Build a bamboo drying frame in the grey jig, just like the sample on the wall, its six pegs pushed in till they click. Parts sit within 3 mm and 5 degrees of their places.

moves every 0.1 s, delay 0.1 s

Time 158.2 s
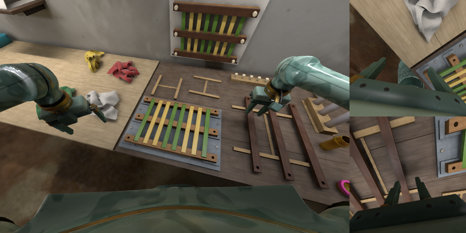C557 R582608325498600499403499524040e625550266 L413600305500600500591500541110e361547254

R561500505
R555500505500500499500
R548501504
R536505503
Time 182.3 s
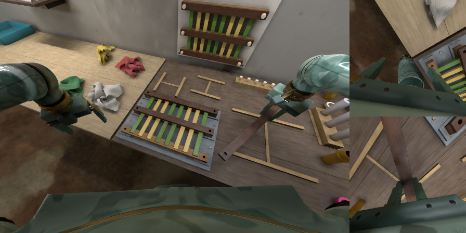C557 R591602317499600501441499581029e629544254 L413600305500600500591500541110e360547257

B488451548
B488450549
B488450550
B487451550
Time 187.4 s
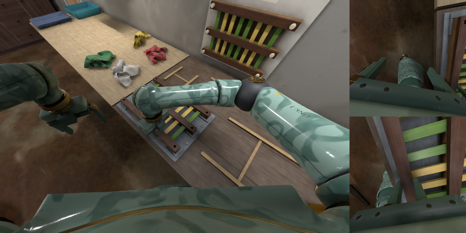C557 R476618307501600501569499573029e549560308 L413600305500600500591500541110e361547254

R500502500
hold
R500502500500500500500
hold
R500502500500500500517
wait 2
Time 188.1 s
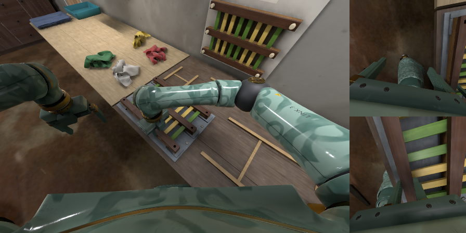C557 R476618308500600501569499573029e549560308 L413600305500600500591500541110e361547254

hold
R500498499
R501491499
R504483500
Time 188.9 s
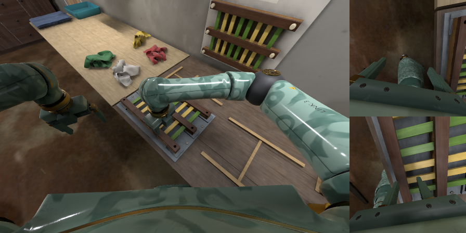C557 R485610309500600501566499575046e558554310 L413600305500600500591500541110e361547254

R564498509500492499500e561500487
R563499509499492499500e560501482
R564500509499491499500
R565500508500491499500
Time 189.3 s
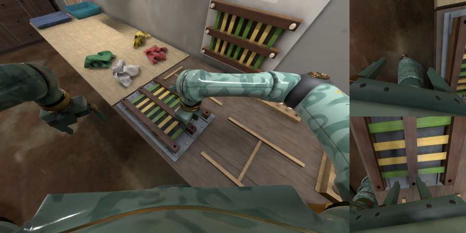C557 R511608312500600501557499582043e583554305 L413600305500600500591500541110e361547254

R565500508500492499497
R565500508500492499500
R565499509500492499500
R564499509500492499500
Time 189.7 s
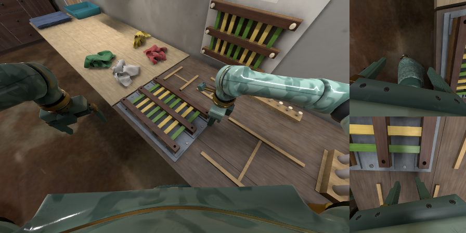C557 R538608316499600501546499589040e607553290 L413600305500600500591500541110e361547254

R564499509500492499500
R563500508500492499500
R564499508500492499500
R563499508500491499497
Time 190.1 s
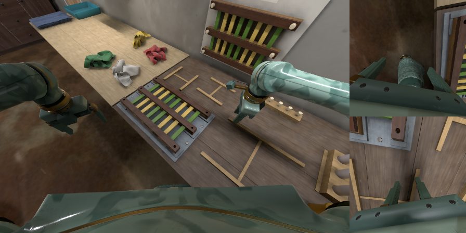C557 R566608320499600501535499594040e622549273 L413600305500600500591500541110e361547254

R563499509500491499500
R563499509500492499500
R562499508500492500500
R563499509500491500500
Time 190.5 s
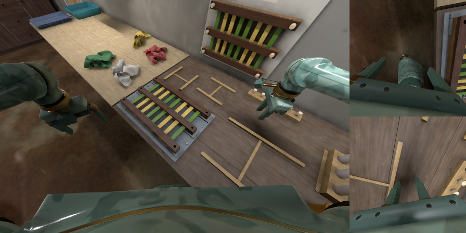C557 R593608324500600501523500597037e629545261 L413600305500600500591500541110e361547254

R563499508500491499500
R563499508500492499497
R561499509501492499500
R559499509501492499500
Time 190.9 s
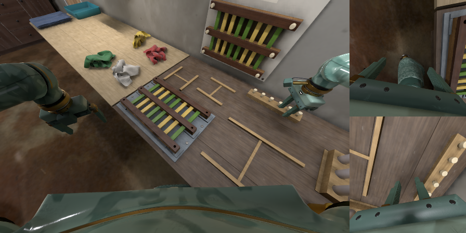C557 R620608328499600500510500599034e630543256 L413600305500600500591500541110e361547254

R552500507500493499500
R543502506500494500500
R530507505500495500500
R518510503500497499500
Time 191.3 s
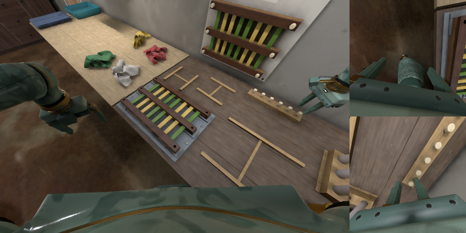C557 R643608331498600501500499600034e629545260 L413600305500600500591500541110e361547254

R508509502
R501505501
hold
hold
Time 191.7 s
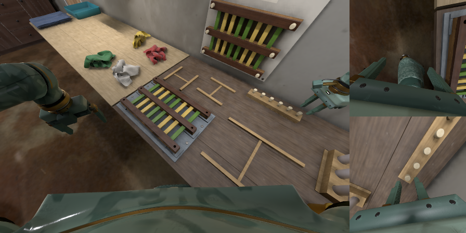C557 R648611332499600501497499600034e628547263 L413600305500600500591500541110e361547254

hold
R500500500
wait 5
R499499500
hold
R500499500
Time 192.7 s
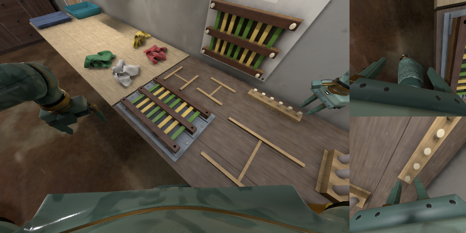C557 R648611332499600501497499600034e628547263 L413600305500600500591500541110e361547254

hold
R500500500
R500501500
R501507499
R501513499
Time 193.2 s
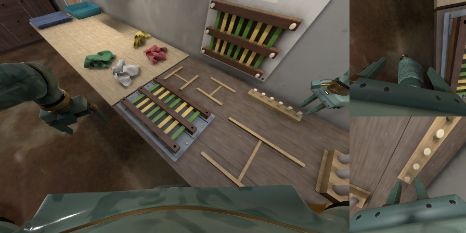C557 R648612332499600501497499600034e627547263 L413600305500600500591500541110e361547254

R501516499
R500516500
R499511500
R500505500
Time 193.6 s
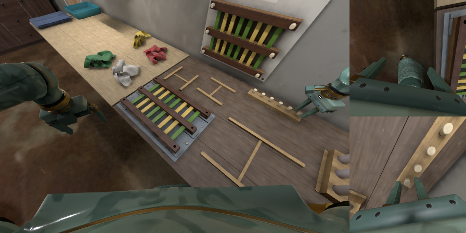C557 R648619332499600501497499600034e627549264 L413600305500600500591500541110e361547254

hold
R500500499
R500500499500500500466
hold
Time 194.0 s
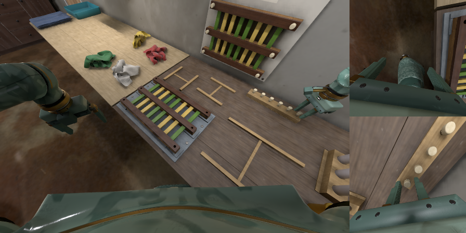C557 R648620332499600501497499600034e626550264 L413600305500600500591500541110e361547254

hold
hold
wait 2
R500492500
R499482500
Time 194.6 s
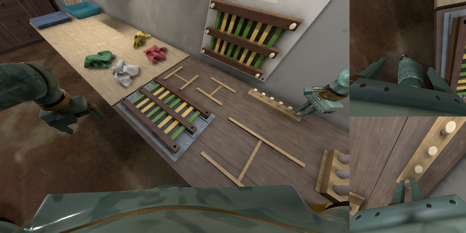C557 R648619332499600501497499600016e626550264 L413600305500600500591500541110e361547254

R495467499
R487457499
R472457500
R456465500
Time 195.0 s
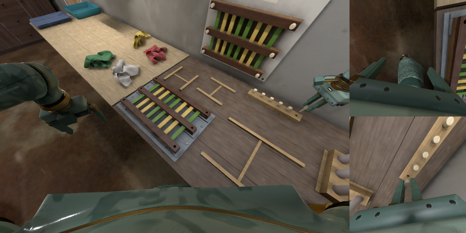C557 R644604332500600501497499600016e628545261 L413600305500600500591500541110e361547254

R446476500
R441484500
R439492500500500501500
R438497500e496500511
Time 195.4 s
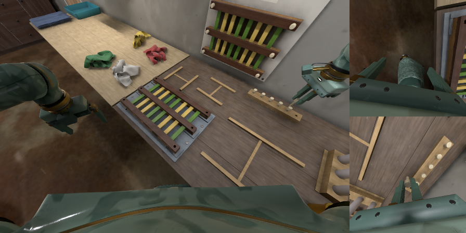C557 R621595332500600501497499600016e630542259 L413600305500600500591500541110e361547254

R437499500e494501515
R436501500e491503521
R437502500
R438502500
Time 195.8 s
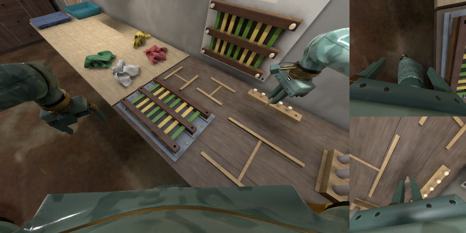C557 R595595332500600501497499600016e627543265 L413600305500600500591500541110e361547254

R438502500
R437502500
R438501500
R439501500
